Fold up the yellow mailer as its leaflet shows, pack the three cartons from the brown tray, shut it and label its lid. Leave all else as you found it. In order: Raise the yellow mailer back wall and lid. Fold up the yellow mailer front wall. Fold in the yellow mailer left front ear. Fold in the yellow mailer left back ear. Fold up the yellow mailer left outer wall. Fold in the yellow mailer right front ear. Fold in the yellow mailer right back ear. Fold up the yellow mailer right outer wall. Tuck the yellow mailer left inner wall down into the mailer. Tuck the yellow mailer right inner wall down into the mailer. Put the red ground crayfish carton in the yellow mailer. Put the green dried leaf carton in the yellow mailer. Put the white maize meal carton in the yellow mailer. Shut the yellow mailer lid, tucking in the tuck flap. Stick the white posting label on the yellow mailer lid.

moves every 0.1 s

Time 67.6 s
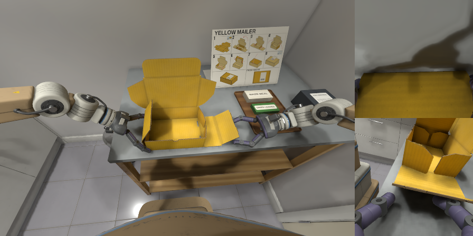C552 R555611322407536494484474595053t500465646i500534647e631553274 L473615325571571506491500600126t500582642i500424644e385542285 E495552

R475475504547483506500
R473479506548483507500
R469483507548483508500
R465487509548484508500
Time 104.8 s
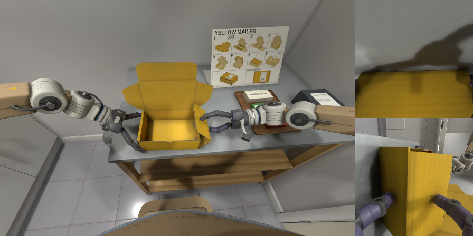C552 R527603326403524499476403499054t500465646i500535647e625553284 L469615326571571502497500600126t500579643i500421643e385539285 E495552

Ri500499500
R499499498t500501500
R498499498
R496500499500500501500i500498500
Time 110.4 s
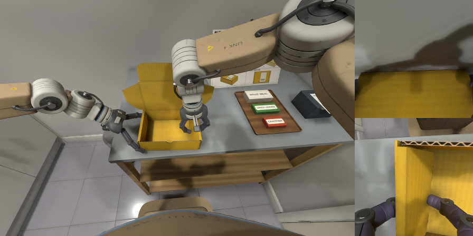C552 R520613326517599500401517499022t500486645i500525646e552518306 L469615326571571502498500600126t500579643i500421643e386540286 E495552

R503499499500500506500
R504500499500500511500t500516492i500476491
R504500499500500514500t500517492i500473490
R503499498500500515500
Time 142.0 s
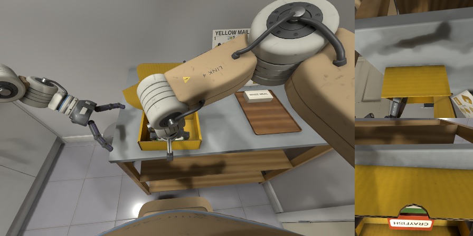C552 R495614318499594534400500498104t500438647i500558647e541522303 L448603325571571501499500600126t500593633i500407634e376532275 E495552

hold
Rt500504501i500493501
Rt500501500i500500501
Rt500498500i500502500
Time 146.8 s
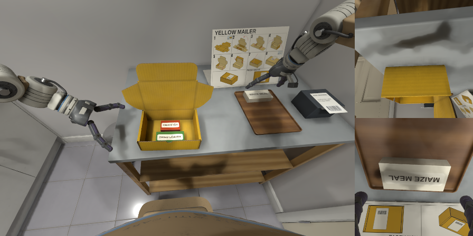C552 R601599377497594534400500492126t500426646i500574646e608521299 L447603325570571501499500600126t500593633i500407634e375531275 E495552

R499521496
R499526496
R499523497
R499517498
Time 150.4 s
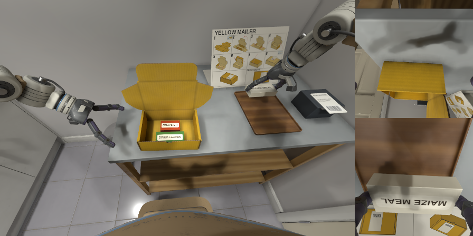C552 R595597369498594534400500493114t500434647i500565647e613520295 L447601326573568501490509599126t500584640i500416640e374532274 E495552

R457486449500502500500 L497483505481480493500t500490506i500512507
R452485443 L497482506478478492500t500491505i500511506
R450485442499502501500 L497481507477479491500t500492503i500511503
R450485443499502501500e488478501 L497481507477479491500t500493501i500510501
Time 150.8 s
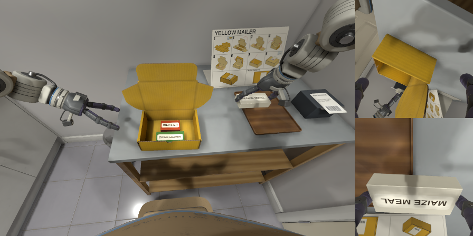C552 R575592346499594535400500496114t500434647i500565647e618516290 L446594329580560504464542583126t500573646i500429646e372534272 E495552

R450486445e477470505 L497481506477480491500t500494500i500513500
R446488452498501501500e462463509 L497481506476481490500t500495500i500512500
R441491461498501501500e448469516 L498481507475482490500t500490500i500512500
R434494477498501500500e435478521 L498481507475482490500t500490500i500512500
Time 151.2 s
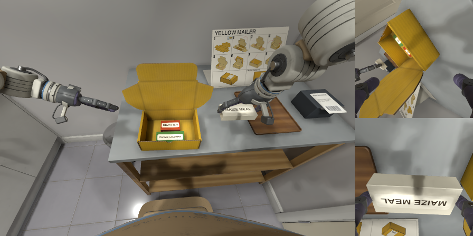C552 R552587329499594535400500498114t500434647i500565647e604502294 L445586333585551507452572550101t500562646i500444646e371536271 E495552

R427497489t500508501i500485502e427489522 L498481507475483490500t500491500i500512500
R425499495e425496516 L498482506475484489500t500493500i500512500
R426499496e428500509 L498481506474485489500t500493500i500512500
R428500496e430505502 L498481506474486489500t500492500i500512500
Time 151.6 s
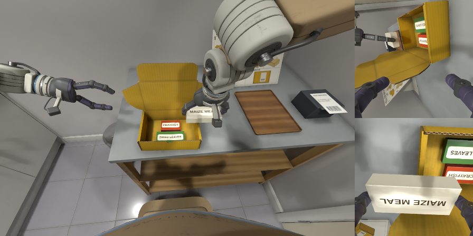C552 R520587328500594534400501498114t500433646i500564647e572498301 L444578336591541510458590508077t500552646i500459646e371539269 E495552

R430504496e433510497 L500481506474487489500t500491500i500511500
R438517496e438519496 L500481506473487489500t500491500i500505500
R451528497e450526497 L499481506473488489500t500491500i500504500
R471534498e467528500 L499482506472489488500t500492500
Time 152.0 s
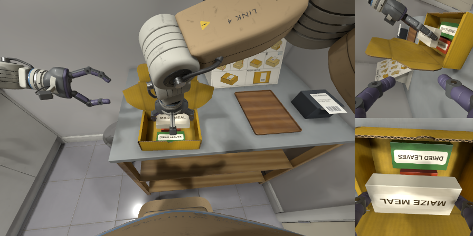C552 R496596327500594533400501498114t500433646i500564647e546505299 L444570339594531513475590464058t500541646i500467647e372541270 E495552

R489533499 L500481506471490488500t500500499
R500524500 L500481507472491488500t500493499i500513498
R502515500 L500481506473492488500t500495500i500501500
R502508499 L499484504477493490500
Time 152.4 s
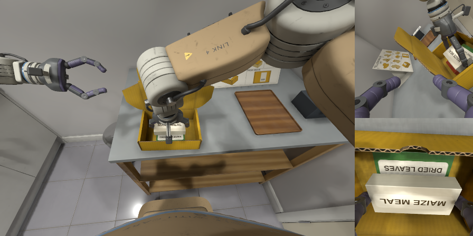C552 R495606327500594534400500498114t500433646i500564647e541513301 L443562342597520515496570429045t500534646i500472646e373544271 E495552

R502504499 L500489502484496493500t500497501
L501494501492498496500t500498500
hold
hold
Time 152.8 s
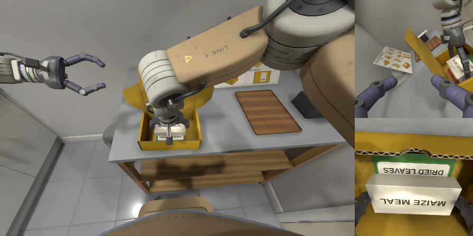C552 R495607327499594534400500498114t500433646i500564647e542514301 L443561343597517516502562422047t500532646i500469646e373546271 E495552

R501499499 L502498498500500500500
hold
hold
hold
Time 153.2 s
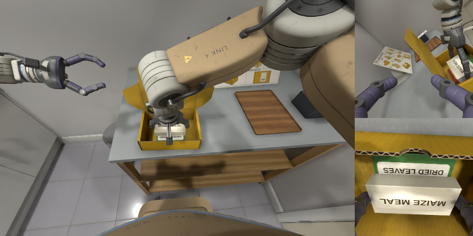C552 R495607327499594534400500498114t500433646i500564647e541514301 L443561343597517516502562422047t500532646i500469646e373546271 E495552

hold
hold
R502499500 L503498498
hold
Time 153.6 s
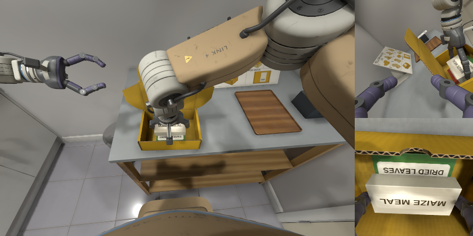C552 R495607327499594534400500498114t500433646i500564647e542514301 L443561343597517516502562422047t500532646i500469646e373546271 E495552

hold
hold
R502500499 L526500497508498503500e499506497
Re500506502 L550501496514496506500e501514496
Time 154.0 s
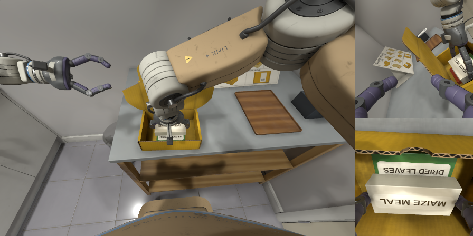C552 R495607327500594534400500498114t500433646i500564647e542514301 L450561343596519518501567426047t500532646i500469646e373547271 E495552

L558499496513495505500e505515502
L555499499510495504500e510513509
R501500499 L548499499510494504500e510509510
L540501498513494505500
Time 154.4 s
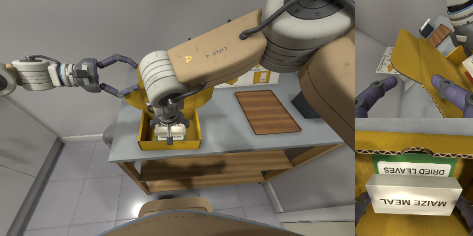C552 R495607327499594534400500498114t500434646i500565647e542515302 L471562343593521529501579438047t500532646i500469646e376552273 E495552

L527501495522493504500
L514502493531492503500
L508503492534491504500
L507503492535491504500
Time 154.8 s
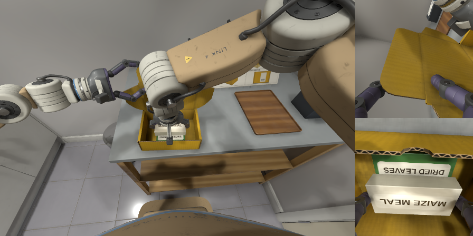C552 R495607327500594534400500498114t500433646i500564647e542515302 L476563341588510546501597477047t500532646i500468646e375559269 E495552

L506506491539491503500
L504509490541490501500
L503513490539489499500e512538483
L502515492534490499500t500502501
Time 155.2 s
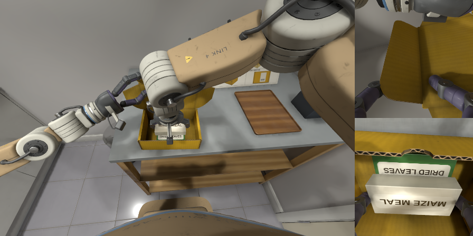C552 R495607328500594534400500498114t500433646i500564647e542515302 L477566337581481556500595531046t500529645i500466647e378573262 E495552

L502518495526496500500t500504501i500503500
L502520496519500501500i500504500
L502522498510501501500t500506502
L502523499501500501500t500506501i500507499
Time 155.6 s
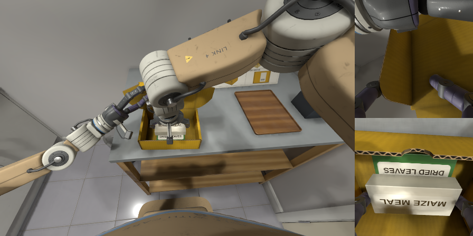C552 R495607328500594534400500498114t500433646i500564647e542515302 L477573336580469552499586551051t500530646i500463647e382580260 E495552

L502520500493499500500t500501501i500505499
L502518501488498499500t500493499i500511498
L502514502487498499500t500486497i500520496
L502510502488498499500t500482494i500530492
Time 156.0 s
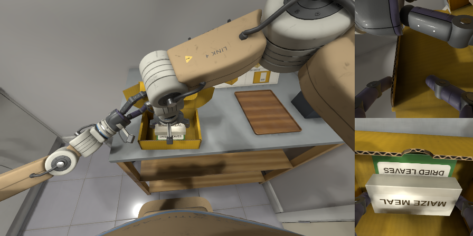C552 R495607328500594534400500498114t500433646i500564647e542515302 L477580337578476558500593538039t500522645i500467647e383582258 E495552

L501507501491498500500t500507501i500504500
L501504499494499500500i500498501
L500498493i500493502
L500494486
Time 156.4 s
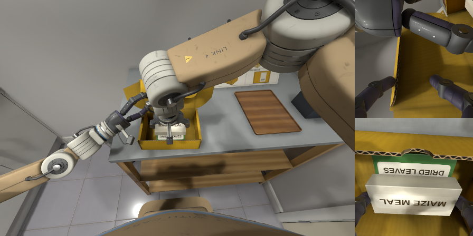C552 R495607327500594534400500498114t500433646i500564647e542515302 L477581336577480561499595531048t500531646i500466647e382582256 E495552

L498494477
L494496472
L481497474i500504500
L467498479i500504499
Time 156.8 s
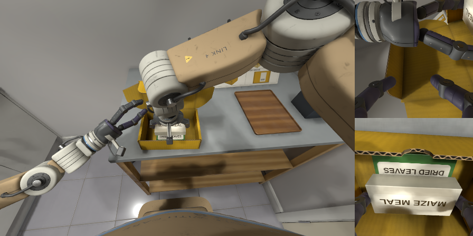C552 R495607327500594534400500498114t500433646i500564647e542515302 L471580325577481561499595531048t500532646i500467647e376579249 E495552

L454500487501501501500
L450502495503501505500
L461499501507502515500
L475494505511504525500i500499500
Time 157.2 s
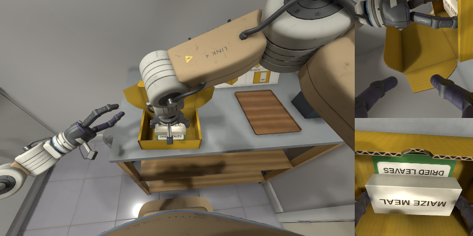C552 R495607328500594534400500498114t500433646i500564647e542515302 L453581324580489559485592537046t500532646i500469646e366566241 E495552

L483492507514507530500
L486492507515509530500
L485492507516512530500
L486493506516514527500
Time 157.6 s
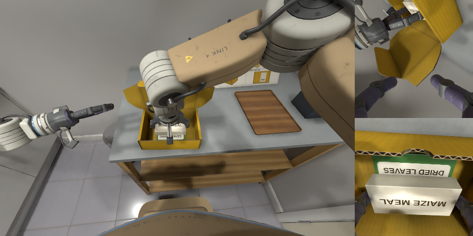C552 R495607328500594534400500498114t500433646i500564647e542515302 L446579327588513546458567561047t500532646i500468646e362554243 E495552

L486492507517517526500
L488493510517519525500e504485528
L496496520519520523500e512490542
L505498531522521521500e521491555
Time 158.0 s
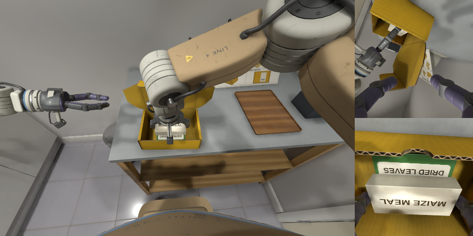C552 R495607328500594534400500498114t500433646i500564647e542515302 L442578334590533528461531587047t500532646i500468646e364548254 E495552

L512500538523522519500
L514502540524522518500
L513501538522521516500
L511501531518518512500
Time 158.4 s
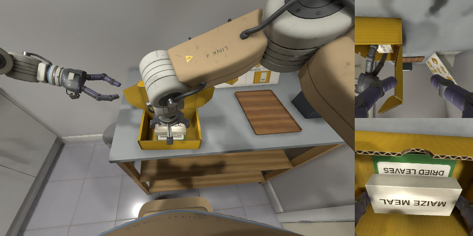C552 R495607327499594534400500498114t500433646i500564647e542515302 L447579349587547513488495599047t500532646i500468646e379540279 E495552

L506499517511510507500
hold
L500499499
L501499499500500501500
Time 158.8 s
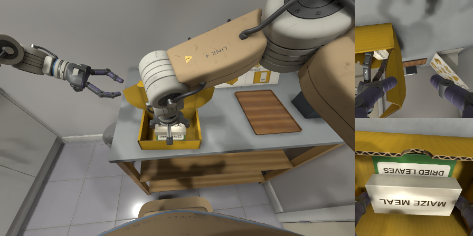C552 R495607327500594534400500498114t500433646i500564647e542515302 L448579352586550511494488599047t500532646i500468646e386535285 E495552

L502499499
hold
L504499498
L512499499499500501500
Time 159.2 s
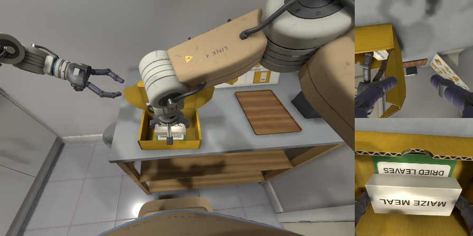C552 R495607327500594534400500498114t500433646i500564647e542515302 L449579353586550511495488599047t500532646i500468646e386535286 E495552

L521499500
L521498494500501501500
L515498485503502501500
L510498479505503501500
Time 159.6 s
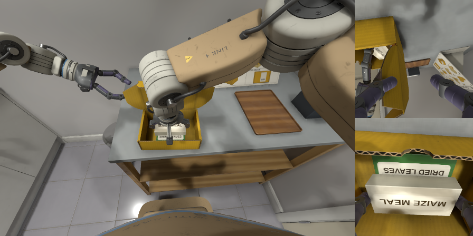C552 R495607327500594534400500498114t500433646i500564647e542515301 L455579349585552510497486599047t500532646i500469646e386536285 E495552

L510499478505503501500
L514500479504503501500
L516500482503502500500
L517500486501500500500
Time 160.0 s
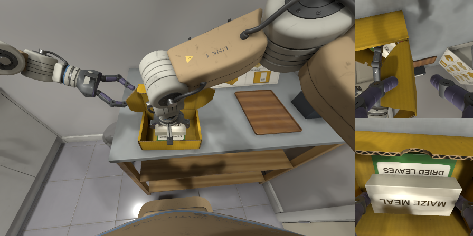C552 R495607327499594534400500498114t500433646i500564647e542515302 L461580342585552510500481598045t500532646i500470646e381539281 E495552

L516500491499499500500i500498501
L516499496497498499500
L516498499i500497501
L517497501504503500500
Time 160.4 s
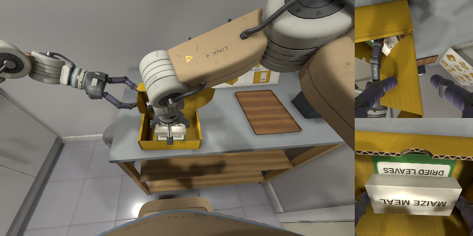C552 R495607327500594534400500498114t500433646i500564647e542515302 L467580340585551510499483599046t500532646i500469646e381541281 E495552

L518496503512507502500
L518494502521512503500
L519493500527516503500
L518493499527516503500
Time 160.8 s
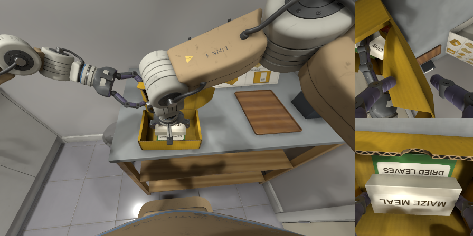C552 R495607327500594534400500498114t500433646i500564647e542515302 L473578341585552509516458589048t500532646i500467647e385539285 E495552

L518494500524514503500
L516494501523513503500
L514494501523513502500i500501501
L512495502521512502500i500502500
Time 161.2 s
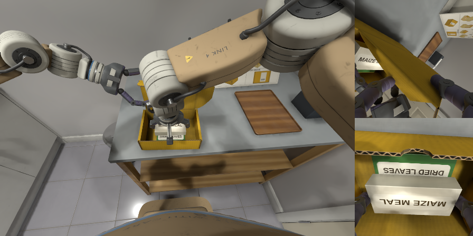C552 R495607327500594534400500498114t500433646i500564647e542515302 L480576342585552510536429561050t500532646i500465647e388537287 E495552

L509496502518510502500i500503500
L507497502515508502500i500504500
L505498501511506501500i500504499
L504498501506504500500i500505499
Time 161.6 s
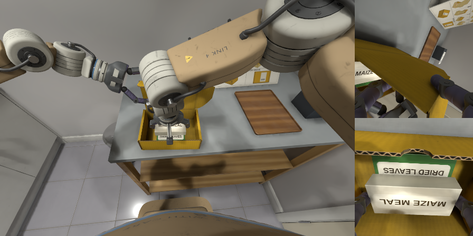C552 R495607327500594534400500498114t500433646i500564647e542515302 L482575343585552510543420542049t500532646i500466647e389535288 E495552

Lt500501499i500505499
L502498499i500505499
Li500505499
Rt500508502i500490502 L500498498498499500500t500507500i500498500
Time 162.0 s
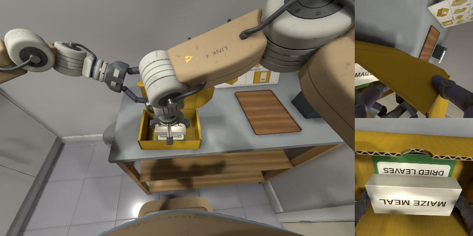C552 R495607327500594534400500498114t500433646i500564647e542515302 L482575343585551510543420541049t500533645i500467647e390535288 E495552

Rt500503501i500497501 L498499497489493499500t500522500i500483500
Rt500499500i500501500 L494501496480487498500t500535498i500467499
Rt500497500i500503500 L491504496475485497500t500538498i500453495
Rt500495500i500505500 L490504497474485497500t500531494i500447482
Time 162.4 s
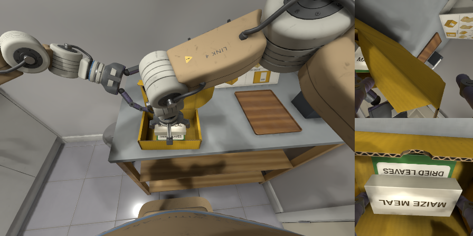C552 R495607327499594534400500498120t500430646i500567647e542515302 L479576342585551510531435570126t500574645i500426645e388537287 E495552

Rt500495501i500508500 L489504497474484497500t500525489i500460479
Rt500496500 L488504497473483497500t500515490i500486490e494503496
Ri500503500 L481507497465479496500t500507494i500501499
L475508497461477495500t500503497i500506503
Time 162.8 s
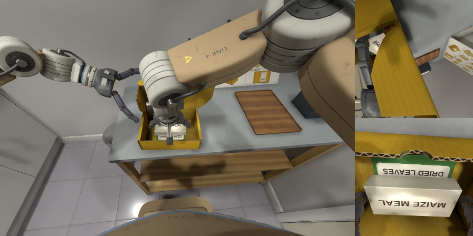C552 R495607327499594534400500498126t500425646i500574647e542515302 L471579341585551510504474596126t500592634i500404633e385539284 E495552

R501497500 L475503499482489498500
R501494502500501500500 L479497500506504501500
R502489501 L481499498512508502500
R502485500 L480506495
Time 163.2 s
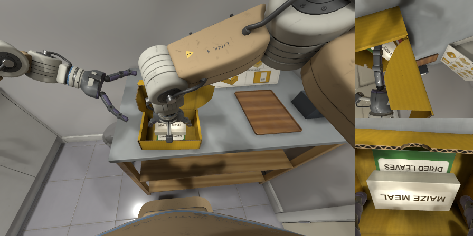C552 R495604328500594534400500499126t500425646i500574647e542514301 L462580341585552510505474596126t500594633i500407634e381539281 E495552

R501482499 L480517492
R501483499 L483523491
R501489499 L491516493
R501495499 L498506496
